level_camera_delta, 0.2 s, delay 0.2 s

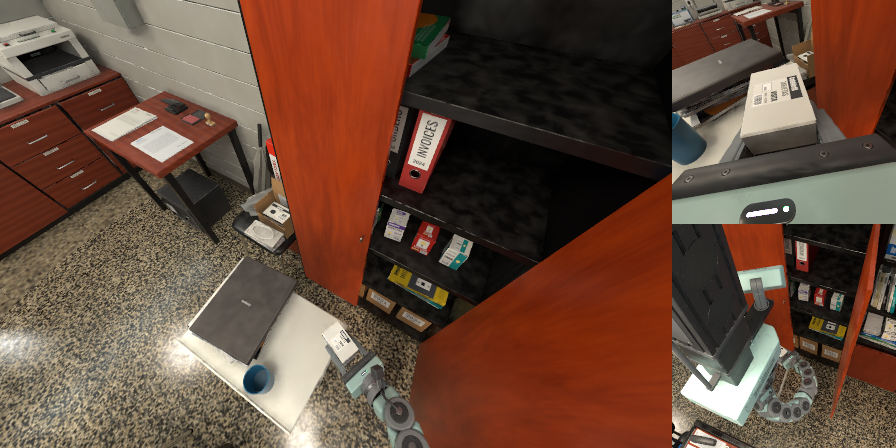R 7 837 149, -57 38 73, 79 0 61, 59. Base. Camera 1231, 0 81 58, 100 0 0

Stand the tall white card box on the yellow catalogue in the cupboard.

R578496540500533499497 B500500500
